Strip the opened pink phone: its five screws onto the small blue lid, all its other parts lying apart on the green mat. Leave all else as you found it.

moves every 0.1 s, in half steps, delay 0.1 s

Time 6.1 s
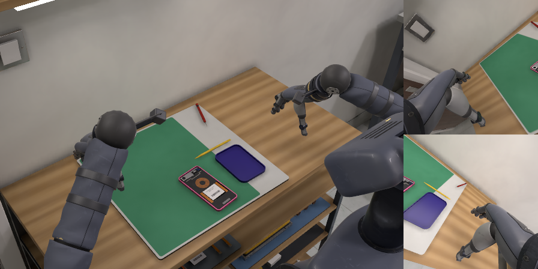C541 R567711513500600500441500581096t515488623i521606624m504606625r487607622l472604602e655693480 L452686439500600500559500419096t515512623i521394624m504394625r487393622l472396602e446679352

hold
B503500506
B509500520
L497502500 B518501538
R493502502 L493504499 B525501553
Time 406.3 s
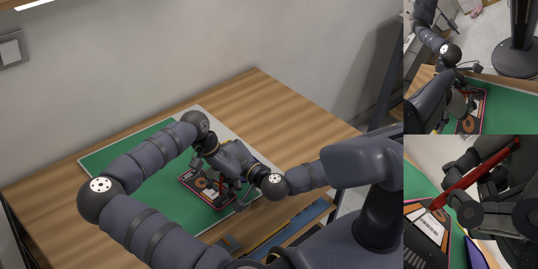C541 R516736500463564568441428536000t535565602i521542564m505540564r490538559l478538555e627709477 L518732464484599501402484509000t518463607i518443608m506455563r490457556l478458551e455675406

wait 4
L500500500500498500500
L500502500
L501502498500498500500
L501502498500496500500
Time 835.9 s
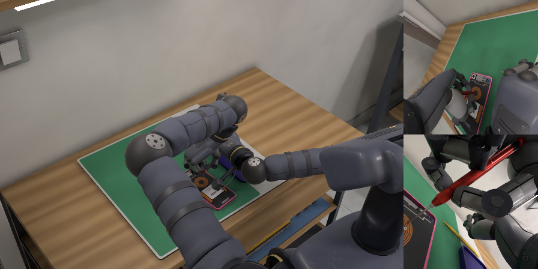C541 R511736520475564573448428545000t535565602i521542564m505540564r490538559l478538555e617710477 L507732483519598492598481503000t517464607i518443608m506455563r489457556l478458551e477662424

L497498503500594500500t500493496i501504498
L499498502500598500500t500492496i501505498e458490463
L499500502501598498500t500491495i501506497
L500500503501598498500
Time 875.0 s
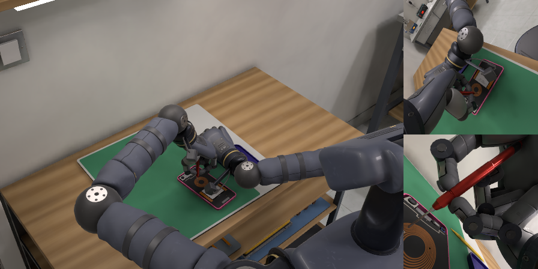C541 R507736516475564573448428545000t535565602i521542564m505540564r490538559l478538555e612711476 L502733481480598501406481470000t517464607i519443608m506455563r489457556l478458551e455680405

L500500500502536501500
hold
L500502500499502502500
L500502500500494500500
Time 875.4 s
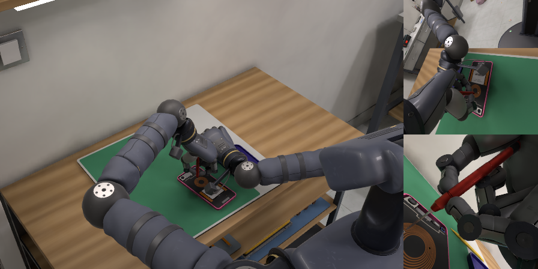C541 R507736516475564573448428545000t535565602i521542564m505540564r490538559l478538555e612711476 L502733481481598507402481498000t517464607i519443608m506455563r489457556l478458551e457681408

L500500500500490500500
L498500499500488500500
L500502500500486500500
L500502500500486500500
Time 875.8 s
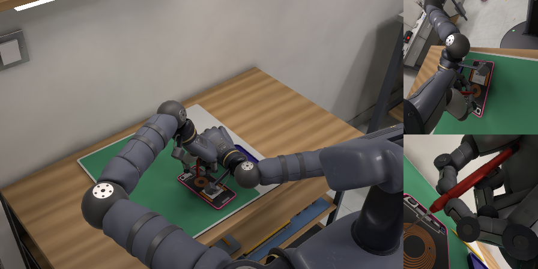C541 R507736516475564573448428545000t535565602i521542564m505540564r490538559l478538555e612711476 L502734481480598506402481492000t517464607i519443608m506455563r489457556l478458551e456681408

L500502500500488500500
L500502500500488500500
L500502500500490500500
L500502500500494500500t502491495
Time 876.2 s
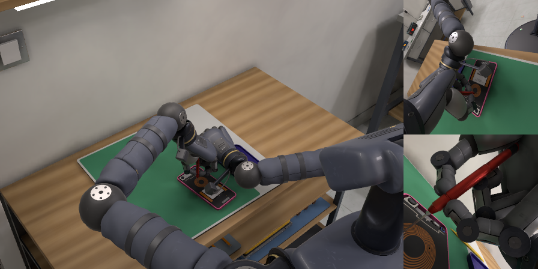C541 R507736516475564573448428545000t535565602i521542564m505540564r490538559l478538555e612711476 L502734481480598504403481483000t517464607i519443608m506455563r489457556l478458551e456681406

hold
hold
hold
hold
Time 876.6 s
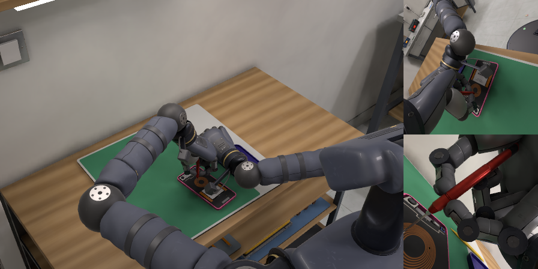C541 R507736516475564573448428545000t535565602i521542564m505540564r490538559l478538555e612711476 L502734481480598504404481480000t518464607i519443608m506455563r489457556l478458551e455680406

L500504500500496500500
L498504499500492500500
L498504499500486500500
L498506499500480500500
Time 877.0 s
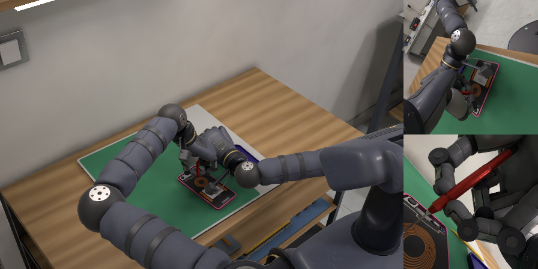C541 R507736516475564573448428545000t535565602i521542564m505540564r490538559l478538555e612711476 L502734481480598503405481477000t518464607i519443608m506455563r489457556l478458551e455680406

L498506499500476500500
L498506499500474500500
L498506499499472502500e493490489
L497506500499472502500
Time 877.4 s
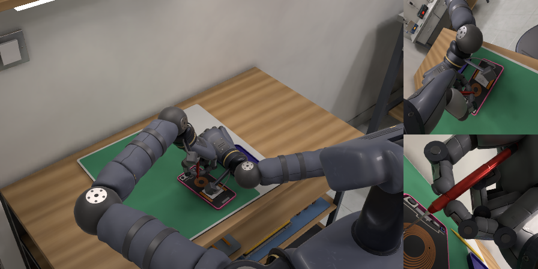C541 R507736516475564573448428545000t535565602i521542564m505540564r490538559l478538555e612711476 L502734480480598500410481461000t518464607i519443608m506455563r489457556l478458551e454680404

L497506500500472500500
L497506500500470500500
L497506500500470500500
L498506499500472500500
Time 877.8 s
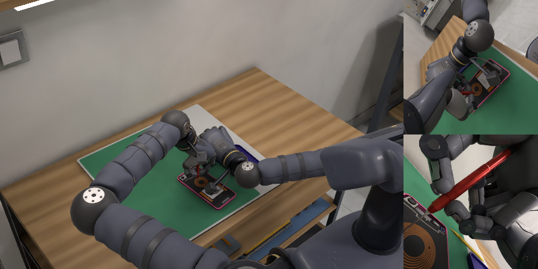C541 R507736516475564573448428545000t535565602i521542564m505540564r490538559l478538555e612711476 L502734480480598495420481443000t518464607i519443608m506455563r489457556l478458551e453678402

L498506499500472500500e498486496
L498504499500472500500
L498504499500478500500
L498506499498484499500
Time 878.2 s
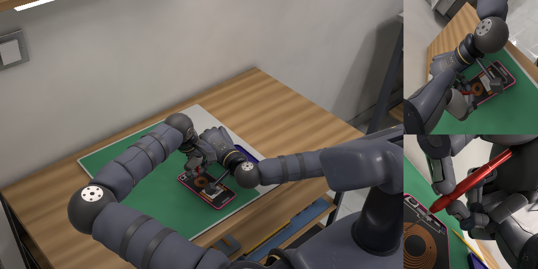C541 R507736516475564573448428545000t535565602i521542564m505540564r490538559l478538555e612711476 L502734480482598492434481427000t518464607i519443608m506455563r489457556l478458551e452675401

hold
L500506500499498502500
Lt500492496i501505498
hold
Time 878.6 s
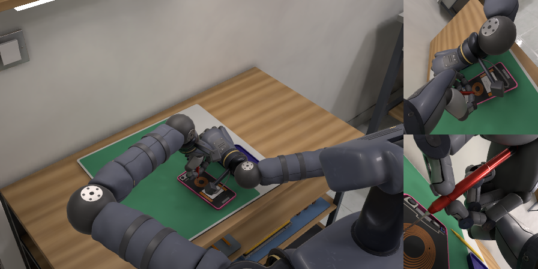C541 R507736516475564573448428545000t535565602i521542564m505540564r490538559l478538555e612711476 L502734480483598490439481423000t518464607i519443608m506455563r489457556l478458551e452675401

hold
hold
L498506499500496500500
L498506499500490500500
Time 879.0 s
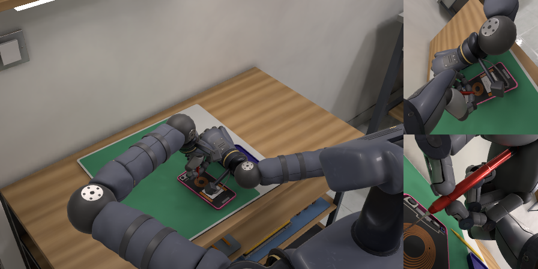C541 R507736516475564573448428545000t535565602i521542564m505540564r490538559l478538555e612711476 L502734480482598490439481423000t518464607i519443608m506455563r489457556l478458551e452675401

L498506499500486500500
L498506499500482500500
L498506499499476502500
L498506499497472500500
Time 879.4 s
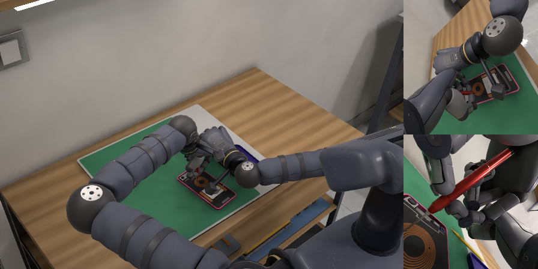C541 R507736516475564573448428545000t535565602i521542564m505540564r490538559l478538555e612711476 L502734480484598489447482417000t518464607i519443608m506455563r489457556l478458551e452674400

L500506500498472499500
L498506499500472500500
L498504499500472500500
L500506500499470502500
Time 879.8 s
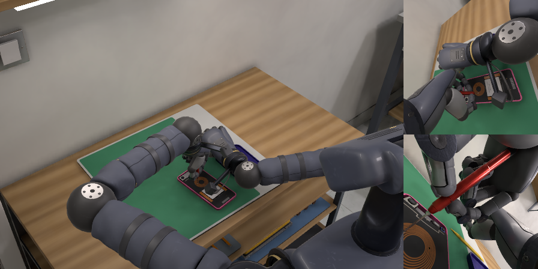C541 R507736516475564573448428545000t535565602i521542564m505540564r490538559l478538555e612711476 L502734480487598485466481408000t518464607i519443608m506455563r489457556l478458551e452673401

L500506500499470502500
L498504499500472500500e506490508
L498506499500472500500
L500506500500472500500
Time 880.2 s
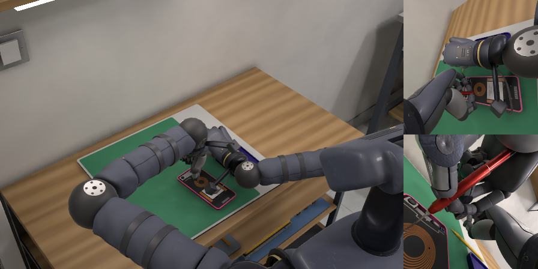C541 R507736516475564573448428545000t535565602i521542564m505540564r490538559l478538555e612711476 L502734480490598482486481403000t518464607i519443608m506455563r489457556l478458551e453672402

L500504500499478502500
L500506500499484502500
hold
L500504500500498500500
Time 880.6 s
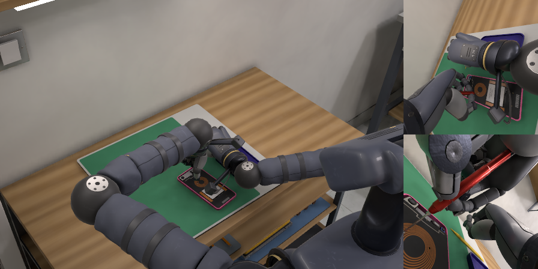C541 R507736516475564573448428545000t535565602i521542564m505540564r490538559l478538555e612711476 L502734480493598481503481402000t518464607i519443608m506455563r489457556l478458551e454671403

hold
hold
hold
hold
